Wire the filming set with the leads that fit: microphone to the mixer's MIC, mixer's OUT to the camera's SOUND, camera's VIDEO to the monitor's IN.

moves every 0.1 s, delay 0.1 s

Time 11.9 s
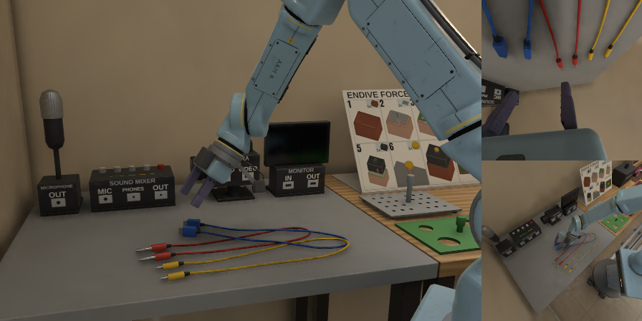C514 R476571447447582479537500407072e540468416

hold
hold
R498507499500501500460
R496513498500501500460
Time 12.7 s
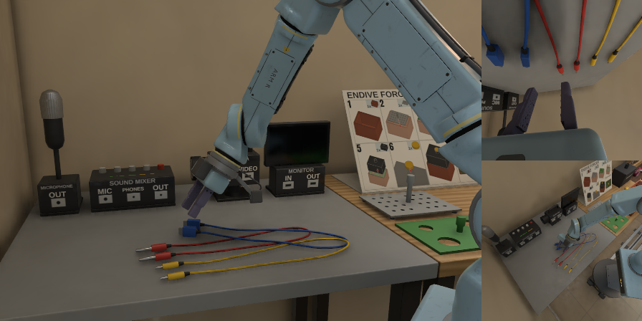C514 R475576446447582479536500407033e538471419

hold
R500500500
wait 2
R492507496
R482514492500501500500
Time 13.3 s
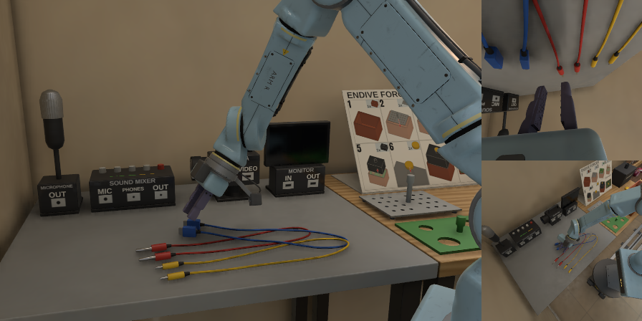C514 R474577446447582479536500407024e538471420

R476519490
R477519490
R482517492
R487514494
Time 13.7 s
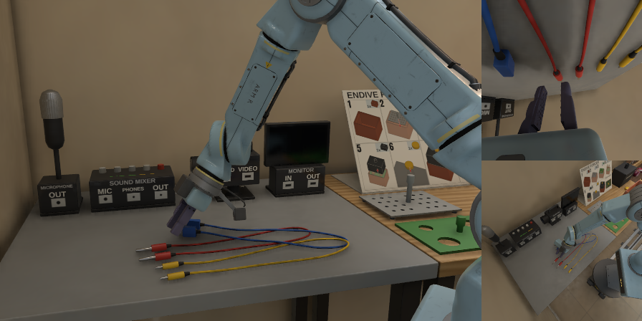C514 R465584442447582480535500406024e531477421

R493513497500501500500
R497513499
R499507501
R500502502
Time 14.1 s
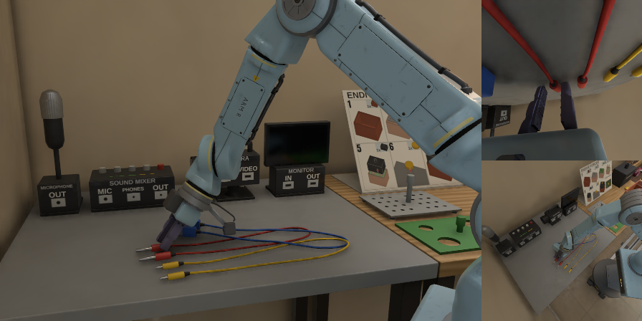C514 R462590440446582480535500406024e527482423

hold
hold
R500500500500500500476
hold
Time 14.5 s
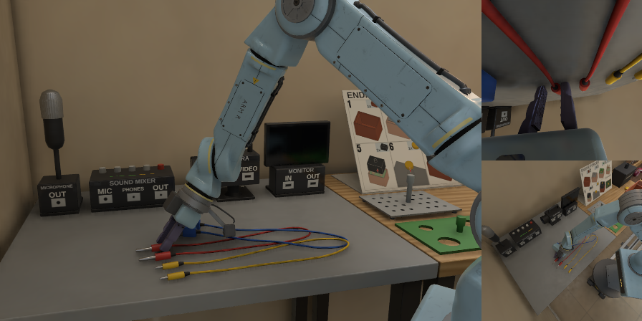C514 R461591441446582480535500406024e527482423

hold
hold
hold
hold
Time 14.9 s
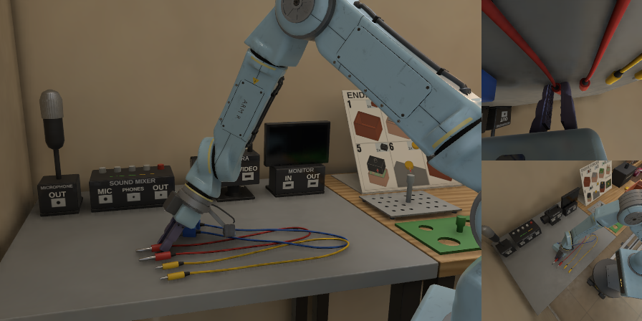C514 R461591441446582480535500406013e527482423

hold
hold
R500488500
R497476501500503500500
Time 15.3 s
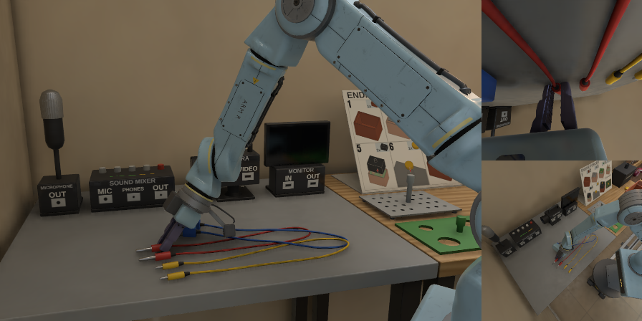C514 R461591441446582480535500406013e527482423

R488473506498512498500
R478480512495522497500
R470488516493530497500
R466496518493535498500e472510476
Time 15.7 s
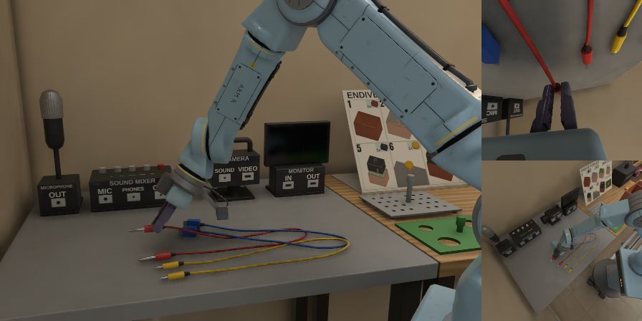C514 R456581444445583487517496402013e526478416

R464501518492537501500e470515476
R464501519492538503500e471518478
R465501519492537505500e473520480
R465501518492536507500
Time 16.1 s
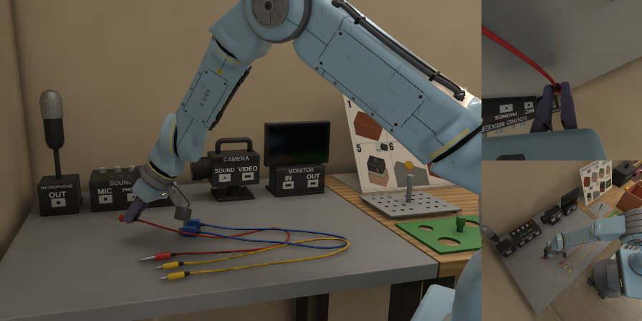C514 R441580452443582507464483408013e514483406

R467501518492534508500
R468500517492532510500
R470500516493529511500
R473501515493527512500
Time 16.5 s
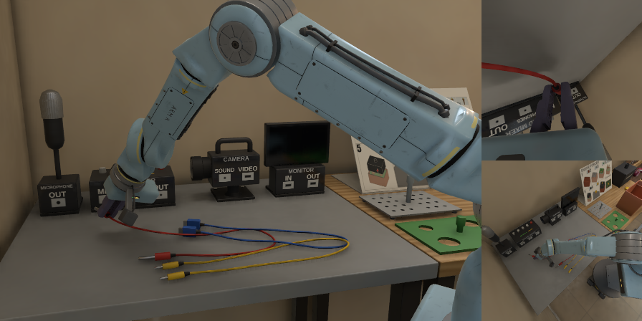C514 R427580460443577527427467440013e502494397

R474501515493525512500
R472503518494520510500
R471507520496514508500
R475509519498509505500
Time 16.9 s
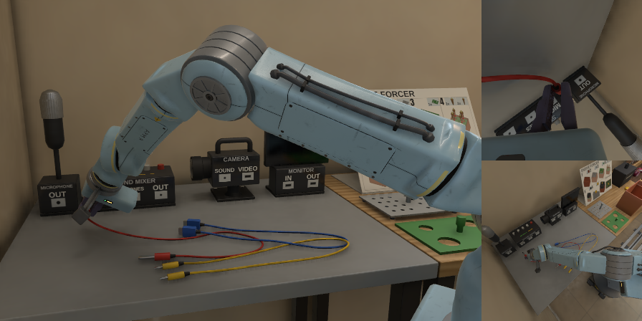C514 R414580467443571541418449473013e493508392

R481508515
R490505509500501501500
R497502504
hold
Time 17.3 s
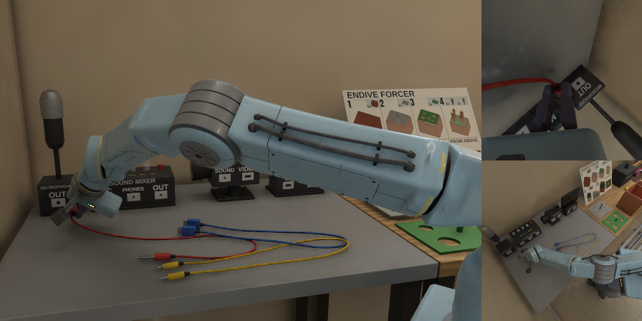C514 R406584473443569544419445480013e489523395

hold
hold
hold
R490500502498500508500
R479499503497500516500
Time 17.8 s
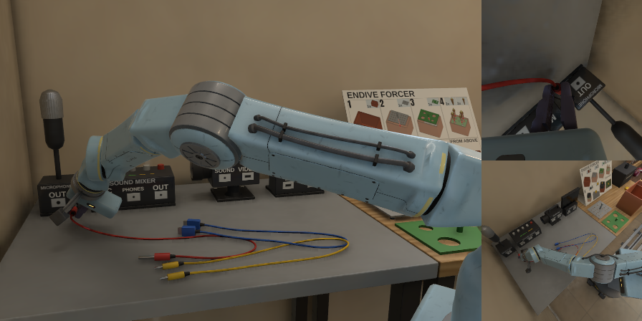C514 R406584473443569544419445480013e489523395

R476499505496500517500e506509523
R479498504497500516500e504511523
R486499506498500510500
R494499508499501504500
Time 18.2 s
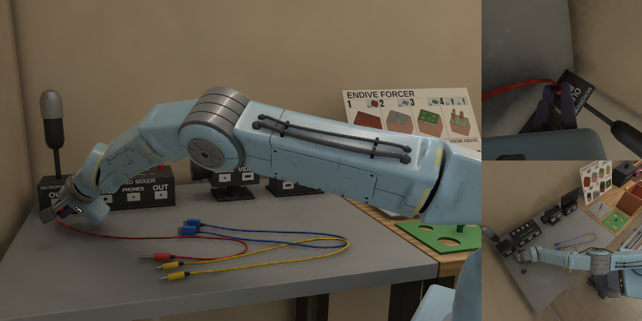C514 R397584475428556541434427484013e492526404

R496500508500500502500
R497500507
R499501505500500500500
hold
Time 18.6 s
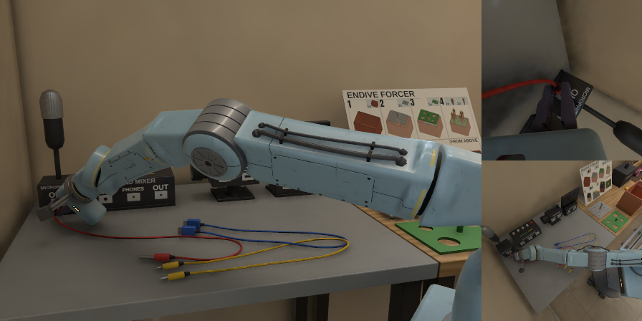C514 R394583478426553541437424484013e492531408

hold
hold
hold
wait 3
R500500507
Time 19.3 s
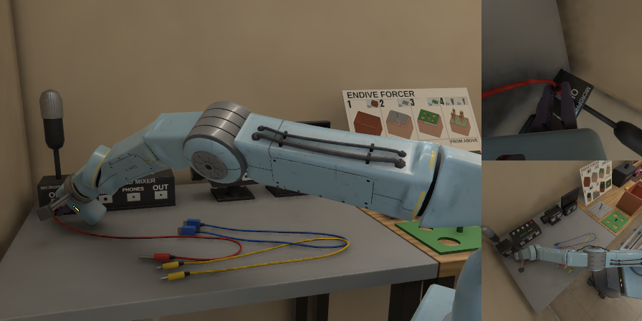C514 R394583478426553541437424484012e492532408

R499500514
R500501517
R501501518
R501500521
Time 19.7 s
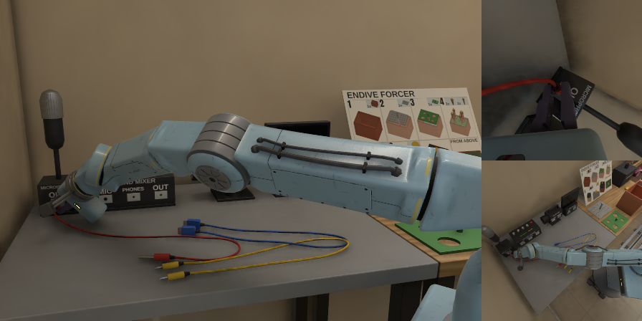C514 R394583482425554540437424485013e493537411

R501501523
R503501517
R504501515
hold
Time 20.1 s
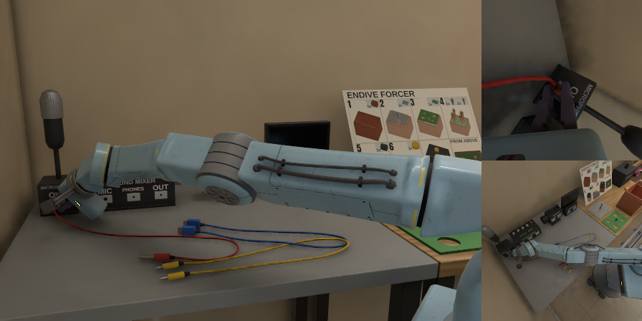C514 R393583484425554538437424485013e496545417

hold
R503500507
R502500500
R502500499
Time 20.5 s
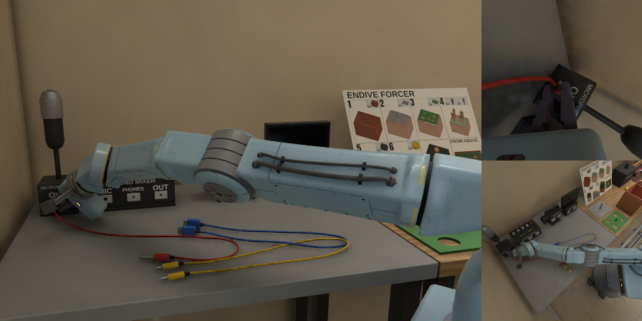C514 R393583484425554539437424485013e495543416

hold
R503500500
hold
hold
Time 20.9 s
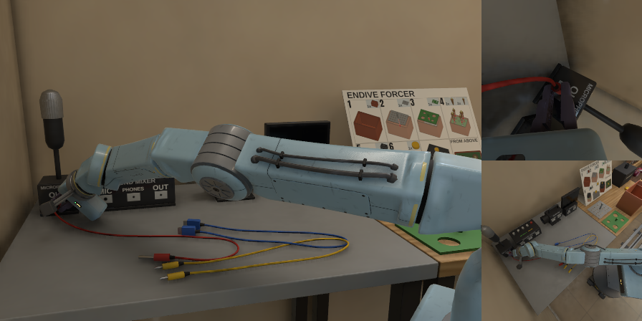C514 R393583484425553540438424484012e494541415

R502500499499501499511
R501499499
hold
hold
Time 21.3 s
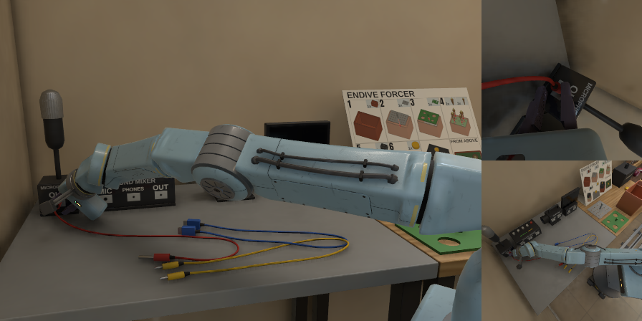C514 R393583484426553540437424485024e494541415

hold
hold
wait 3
R499500499
hold
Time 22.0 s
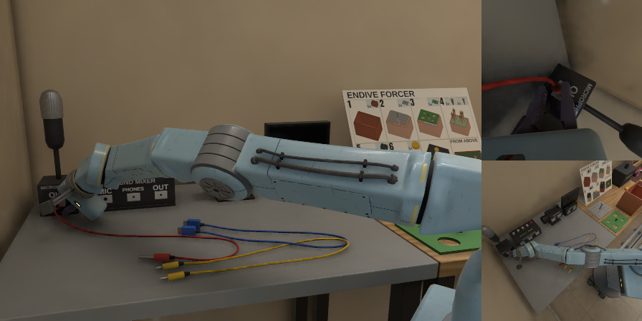C514 R393583484426554541437424485024e494541414

R500500500
hold
R501498500
R507493497
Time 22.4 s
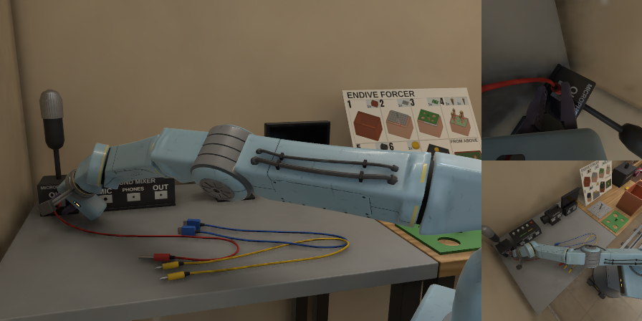C514 R393583484426554541437424485024e494541414

R514489493501500500500
R519488488502498499500
R522491485502497496500e505453487
R525492483504495494500e505458484
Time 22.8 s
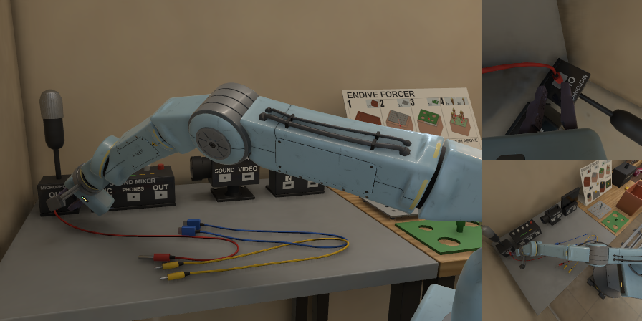C514 R399579480426554540436425483024e495525410

R529495479507489490500e506460482
R534499477510485486500
R538500473512481484500
R543501468514476482500
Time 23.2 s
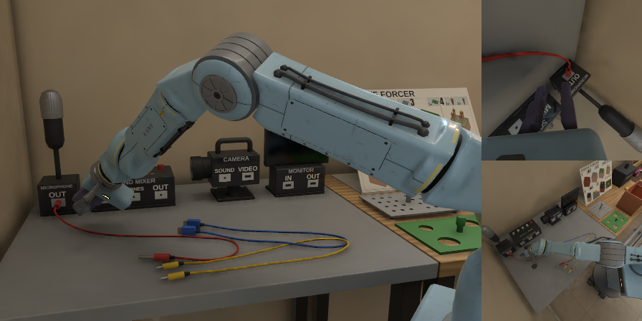C514 R413577470429562534430439463024e497507403

R548500466515473481500
R550500464514471482500
R550500464513470483500
R549501465513469484500
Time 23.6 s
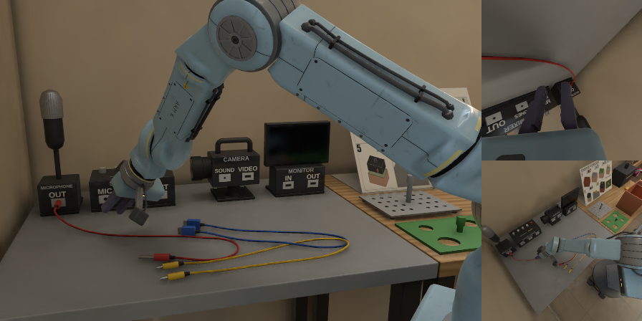C514 R434577455436574521440469426024e504490394

R550501464512467486500
R550500464510467488500
R549500466509468489500
R544501469508470491500
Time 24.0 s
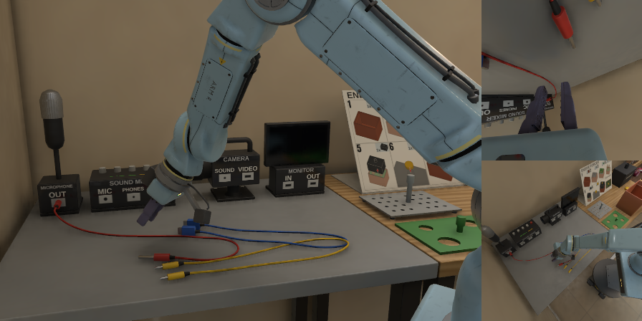C514 R455577439445583505479492403024e514476390

R533506477506476493500
R516514487503486496500
R503516495501494498500
R500509500
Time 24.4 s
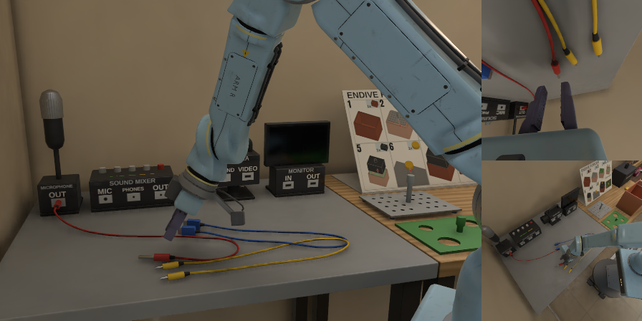C514 R466581429452587496508500400024e519471390

hold
R500500501
hold
hold
R495506500500504500500e492506496
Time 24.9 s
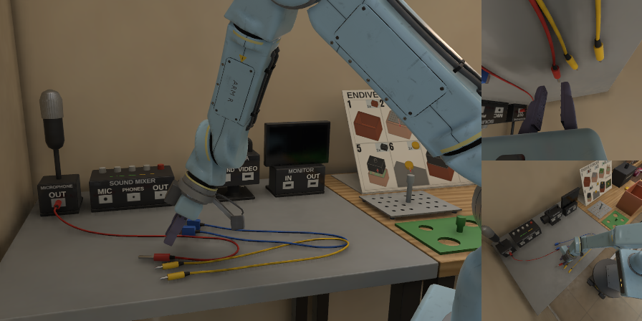C514 R466582430452588496509500400024e518472391

R489513500500507501500e486511494
R489515499500507501500
R493514500500505500500
R496513500500503500500
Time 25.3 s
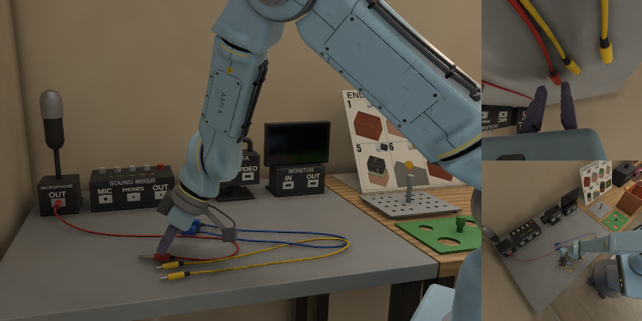C514 R463587430451587500500500400024e514476390

R498512500
R500507501
hold
R500501501
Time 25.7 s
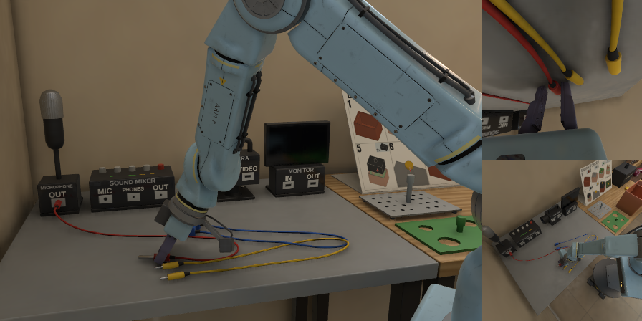C514 R462591430451587501498500400023e511479390

hold
R500501501500500500477
hold
hold
hold
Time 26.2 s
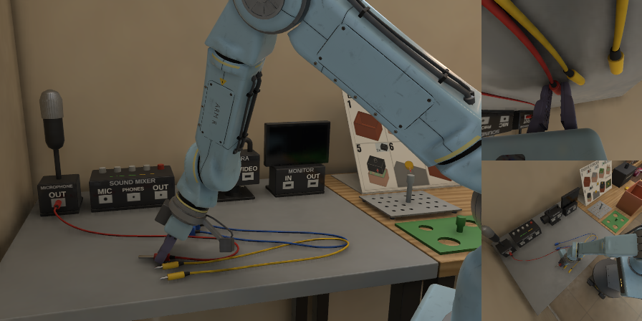C514 R462591430451587501498500400014e511479390

hold
hold
hold
hold
R500489500
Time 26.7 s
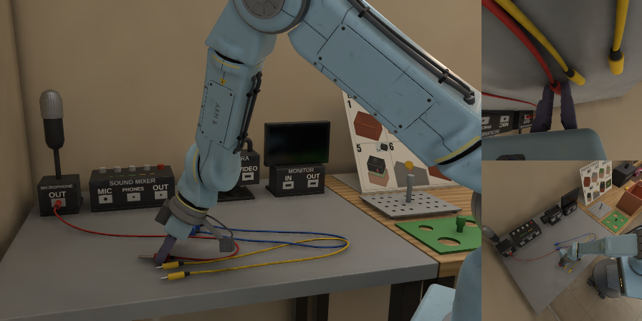C514 R462591430451587501498500400013e511479390

R498478502499503500500
R493473512497511501500
R486478522495519501500
R480487532493528503500
